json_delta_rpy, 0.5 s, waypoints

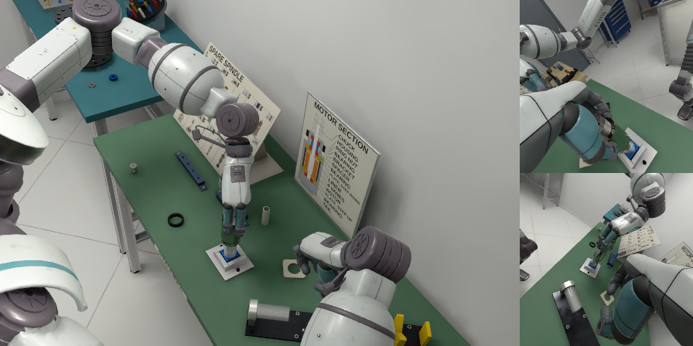R 639 -286 218, 0 1 -100, 4 100 1, 12, tips 24 35 133, 26 81 135, 9 55 93. L 590 -21 175, -1 -1 -100, 40 92 -1, 44, tips 22 -24 153, 34 -89 154, 9 -89 155. Base. Camera 162 -707 1143, 42 57 -70, 84 -54 7

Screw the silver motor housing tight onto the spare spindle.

{"right": {"position": {"x": 0.0, "y": -0.1, "z": -0.1}, "grip": 0.11, "thumb": {"thumb_x": -0.1, "thumb_y": -0.6, "thumb_z": -0.8}, "index": {"index_x": -0.1, "index_y": -0.1, "index_z": 0.0}, "middle": {"middle_x": 0.0, "middle_y": 0.3, "middle_z": -0.4}}, "left": {"position": {"x": 0.0, "y": -0.3, "z": 0.0}, "rotation": {"roll": 0.6, "pitch": -0.1, "yaw": 25.9}, "grip": 0.47, "thumb": {"thumb_x": -0.7, "thumb_y": 6.0, "thumb_z": -0.4}, "index": {"index_x": 0.0, "index_y": -6.9, "index_z": 0.0}, "middle": {"middle_x": 0.0, "middle_y": -6.7, "middle_z": -0.1}}, "base": {"forward": 0.0, "left": 0.2, "turn_left": 0.0}}
